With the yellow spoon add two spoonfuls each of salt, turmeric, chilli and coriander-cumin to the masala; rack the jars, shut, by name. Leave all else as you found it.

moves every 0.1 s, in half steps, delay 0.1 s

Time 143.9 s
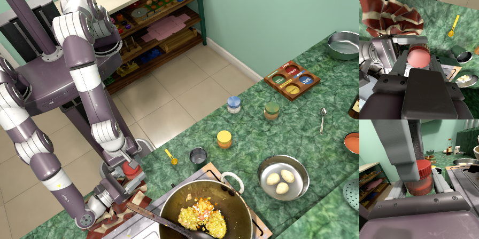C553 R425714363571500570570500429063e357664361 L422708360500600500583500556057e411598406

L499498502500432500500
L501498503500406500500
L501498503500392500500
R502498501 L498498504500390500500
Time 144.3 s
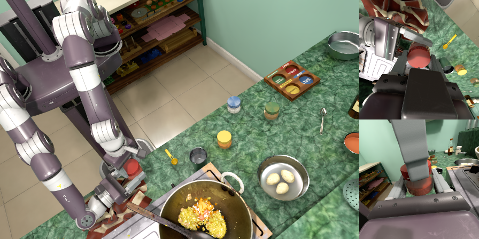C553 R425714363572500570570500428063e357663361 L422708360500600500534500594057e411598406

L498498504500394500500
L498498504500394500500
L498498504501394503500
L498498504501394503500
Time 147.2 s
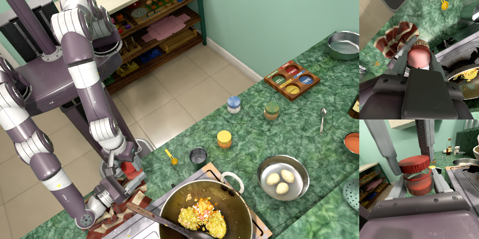C553 R425714363572500569569500428063e357663361 L422705360500600500598500478057e411597407

L502446505500524500500
L512438516500548500500
L529448530500570500500
L551486548500572500500
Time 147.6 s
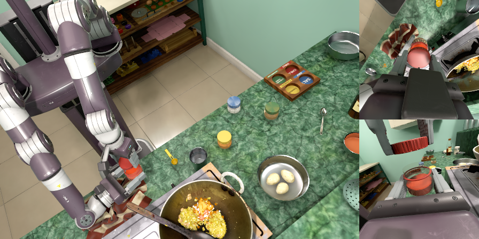C553 R425714363572500569569500428063e357663361 L424695362500600500588500452057e412589413

R499494502497500501500 L568528564500562500500
R495476497489500499500 L574548570501556498500
R489456492481500497500 L573552567501558498500
R483440489476498494500 L562564545499570497500
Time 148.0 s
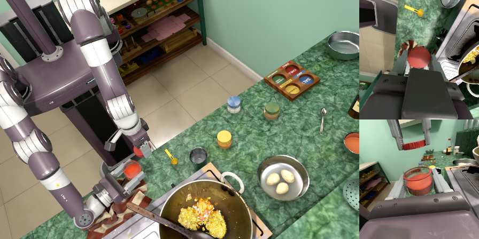C553 R425712362573502569569498427063e357659360 L436699373499600500561500421057e419589416

R480434487473498495500 L549582520499584497500
R488438480472498494500e494418490 L527594487499590497500
R502448471470498493500 L509600466499590497500
R516460463468498492500 L500606466499588497500
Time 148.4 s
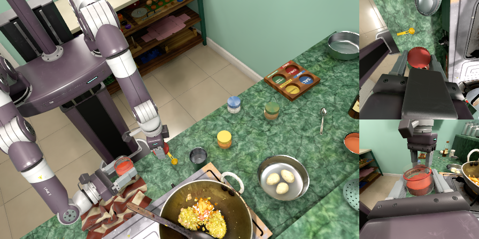C553 R422699359573512567568480430063e355641358 L447717378499600500505500400057e428601412

R524468461470500493500 L497610480498586499500
R525474466473500495500 L498610492498584499500
R523480474477500497500 L498610499496578498500
R513488484486500497500 L499602502496560498500
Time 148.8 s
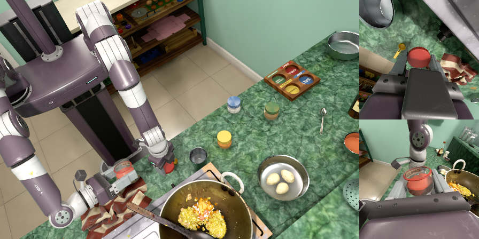C553 R427692350573524564567460438063e357633358 L447744373500600501437501422057e431628404

L499590502498540499500
L498566499498520499500
R498498504 L498540499498506499519
L497518501
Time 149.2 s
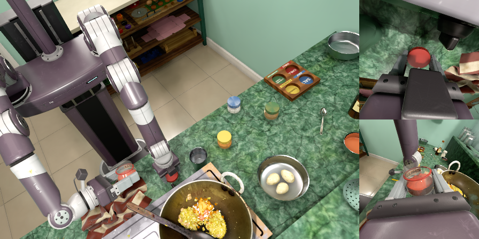C553 R428691348574526562567457439063e357633358 L447761373500600500420500440057e431643404

hold
hold
hold
hold
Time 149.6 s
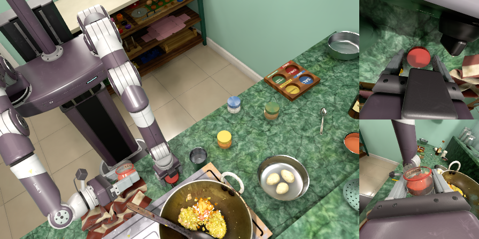C553 R428691348574526563567457439063e357633358 L447762373500600500420500440076e431644404

L500476500
L498452504496500498500
L498440517481504490500
L495440534465508481500
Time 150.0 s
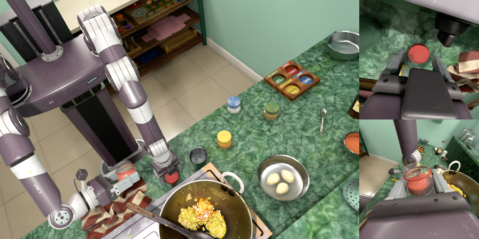C553 R428691348574526563567457439063e357633358 L447754374504600493419499441076e430633405

L491462563456508476500
L484490589455506473500
L483500598457504470500
L486500593460502469460e507552533
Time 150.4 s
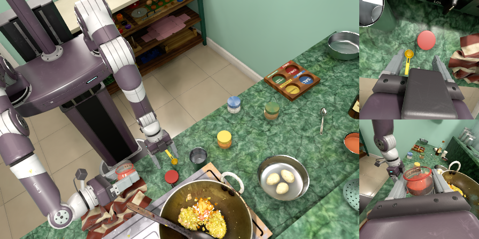C553 R428691348574526563567457439063e357633358 L444750390522590461416497446076e430628414

L489500574468500476460e507558524
L492500553478498481464
L494500528
L497500510496500495500
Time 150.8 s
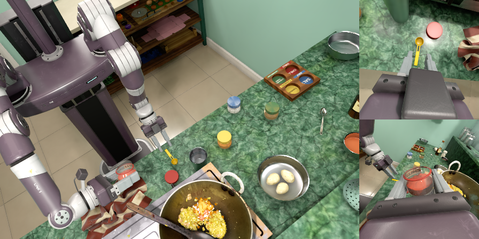C553 R428691348574526563567457439063e357634358 L442749402534578447416500446034e431637418

L499500502498500499500
hold
hold
L499500502
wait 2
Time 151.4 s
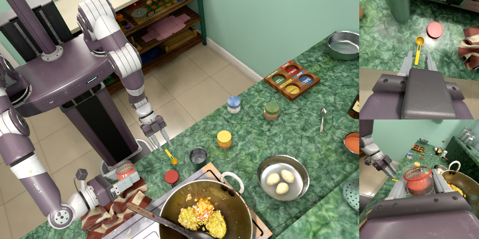C553 R428691348574526563567457439063e357634358 L442750402534578447416500446034e431638418

hold
L501510498487500491500
L504524497475500484500
L503528499469500481500
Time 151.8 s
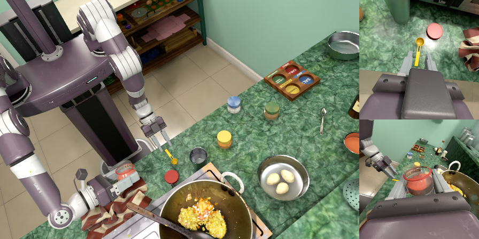C553 R428691348574526562567457439063e357633358 L442752401538570440416500446034e430646420

L500526500468500480500
L499522502476500485500
L498518504484500491500
L499516502491500495500
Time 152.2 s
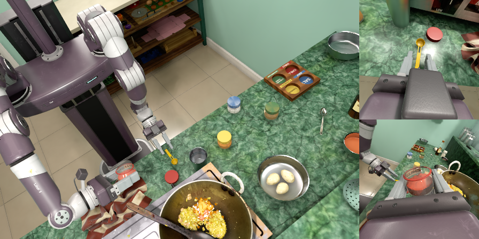C553 R428691348574526562567457439063e357633358 L443758401545554429416500446034e428661424

L499514502495500497500
L499508502
hold
hold
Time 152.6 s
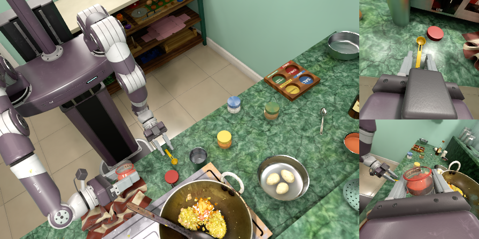C553 R428691348574526563567457439063e357634358 L443760401546551428416500446034e427664425

L499500502500500500466
hold
L497500501
hold
hold
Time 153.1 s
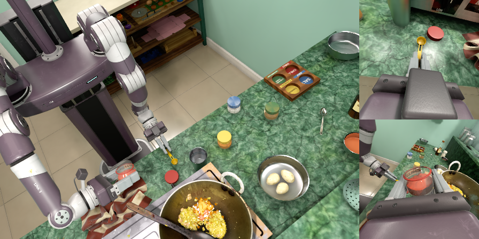C553 R428691348574526563567457439063e357634358 L443760401546551428416500446010e427665425

hold
L499478502502502501500
L499450502504502502500
L500424500511500508500
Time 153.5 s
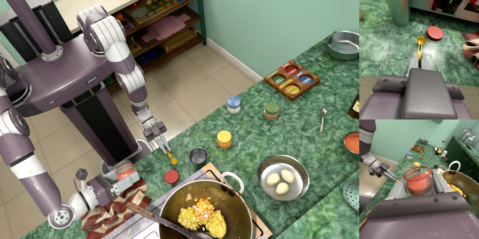C553 R428691348574526563567457439063e357634358 L443756401546552428415500447010e428659424

L499406497522500514500
L498396495529500518500
L498396492531502519500
L496396486531504519500
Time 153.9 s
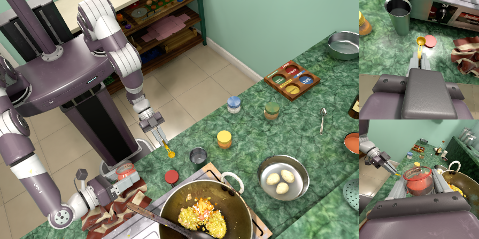C553 R428691348573526563567457439063e357634358 L443736400539569438415500447010e430626420

L494398478533504518500
L493398471533506518500
L490400467532508520500
L490400465533508518500
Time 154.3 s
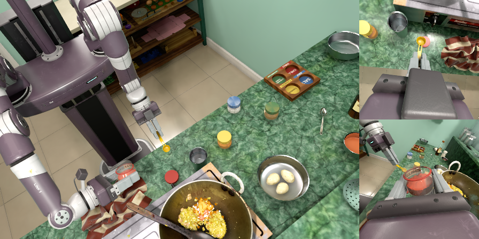C553 R428691348574526563567457439063e357634358 L442714395526586455413500450010e424592425

L487398461530508516500
L476402455519512510500
L463406450507518504500
L450412446502520501500
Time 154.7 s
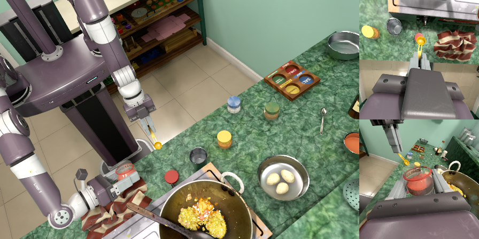C553 R428691348574526563567457439063e357634358 L439693386514594470410500457010e415575432

L443414442502520501500
L441416441500520500500
L443420442499520502500
L453434445503516504500
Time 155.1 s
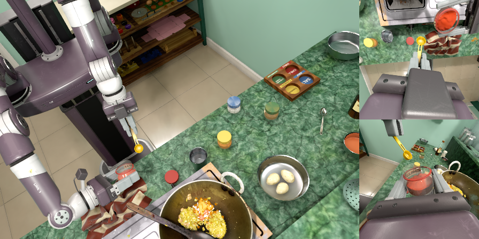C553 R428691348574526563567457439063e357634358 L429677374511594469405501469010e409569436

L463454450507512504500
L483482461512508504500
L496506473514504503500
L500510487510500503500
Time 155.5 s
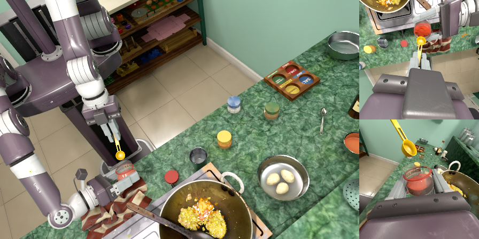C553 R428691348574526562567457439063e357634358 L422668363505597475402500479010e406570430

hold
hold
L499498506
hold
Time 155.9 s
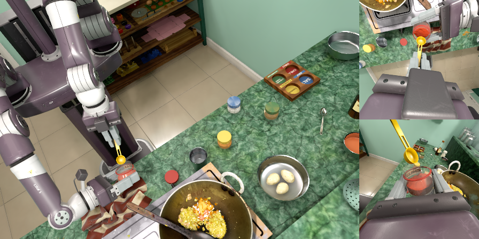C553 R428691348574526563567457439063e357633358 L422669361505597478402500478010e407571429

hold
hold
hold
L501504498507500499500
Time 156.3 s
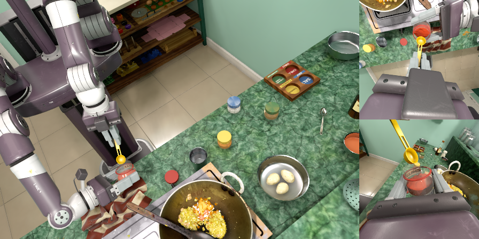C553 R428691348574526563567457439063e357634358 L422669361505597478402500478010e407571429

L501510489515500501500
L502518480516500504500
L502528476512500502500
L501530478508502502500
